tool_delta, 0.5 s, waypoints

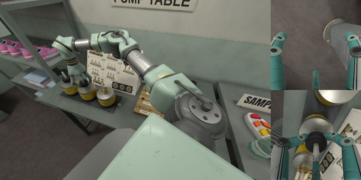R -334 449 464, 0 100 0, 51 0 86, 43, tips 0 -28 146, 26 14 146, -25 16 146. L -456 377 -197, 0 100 0, 35 0 94, 142, tips 0 82 147, 71 -41 147, -71 -41 147. Base. Head -50 48. Camera 565, 0 74 67, 100 0 0

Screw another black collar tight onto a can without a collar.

R500501500500500640485t500535481i458477470m540476471 L500500500 B500500500
